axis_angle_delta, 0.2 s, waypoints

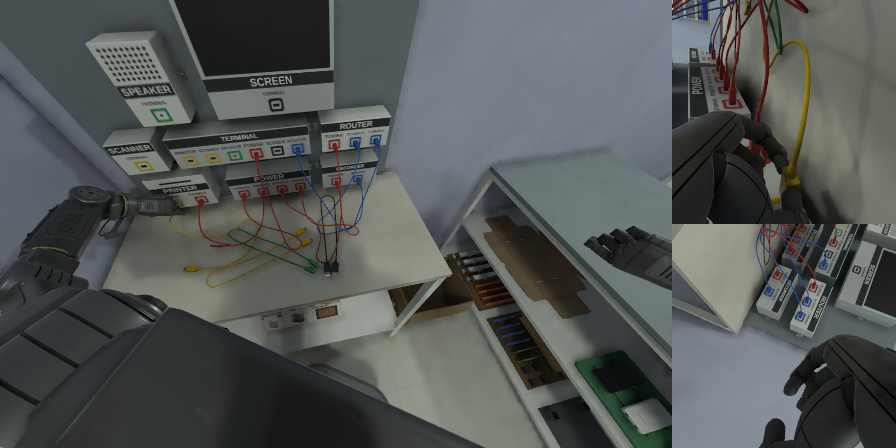R 502 -359 1118, 90 -8 -42, 9 100 0, 13, tips 15 22 90, 15 57 91, 6 36 62, -8 34 55, -18 33 50. L 386 682 912, 53 35 -77, -47 88 8, 6, tips 16 -26 90, 18 -51 92, 6 -38 52, -8 -37 47, -18 -35 43. Base. Head 21 52. Camera 122 27 1458, 58 22 -79, 35 -94 0

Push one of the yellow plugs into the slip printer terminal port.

right gripper: 1.3; thumb: 0.0 0.0 0.0; middle: 0.0 0.0 0.0; ring: 0.0 0.0 0.0; little: 0.0 0.0 0.0
left position: 0.1 0.4 0.1; rotation: 0.43 -0.88 -0.20 2.5; gripper: 0.0; thumb: 0.2 -1.2 -0.6; index: -0.1 1.3 -0.8; middle: 0.0 0.0 0.0; ring: 0.0 0.0 0.0; little: 0.0 0.0 0.0
base: 0.0 0.0 0.0
